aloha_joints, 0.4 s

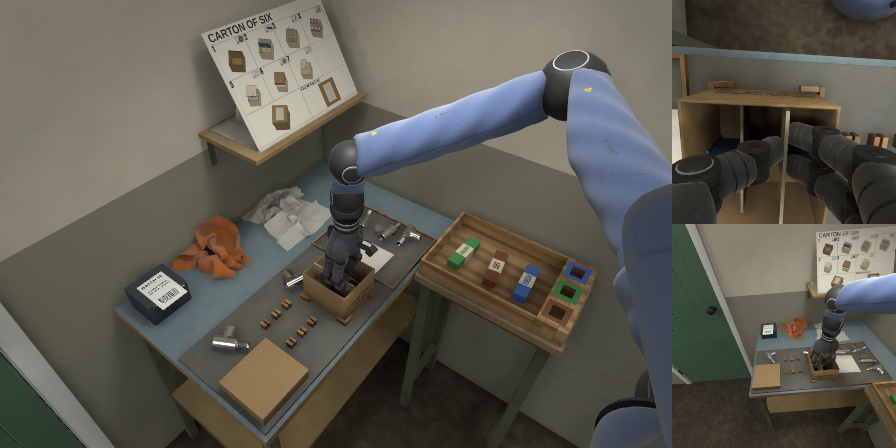R joints 103 43 -121 103 -65 6 44, 752 -282 112, -1 4 -100, -25 97 4, 0, tips 0 -10 176, 15 10 178, -15 10 177. Torso joints 756. Base. Camera 147 194 988, 60 -45 -67, -60 -80 0
[1.802, 0.750, -2.117, 1.805, -1.126, 0.100, 0.771, 0.00, 0.000, -0.010, 0.176, 0.015, 0.010, 0.178, -0.015, 0.010, 0.177, 0.756, 0.000, 0.000, 0.000]

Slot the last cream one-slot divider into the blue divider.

[1.788, 0.751, -2.115, 1.786, -1.117, 0.115, 0.755, 0.00, 0.000, 0.006, 0.168, 0.015, -0.002, 0.172, -0.015, -0.003, 0.172, 0.756, 0.000, 0.000, 0.000]
